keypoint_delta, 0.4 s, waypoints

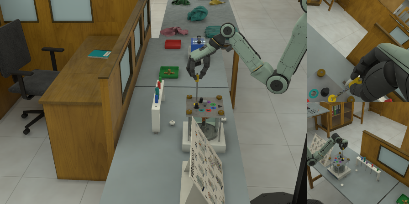R 197 775 1640, -7 100 -1, -99 -7 -9, 8, tips 20 43 148, 31 69 149, 7 70 149, -13 52 67. Base. Camera 1151, -1 49 87, 100 3 0

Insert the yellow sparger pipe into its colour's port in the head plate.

R498515501493499499509500500t502511497i498491497m501497499r500499500 B500500500
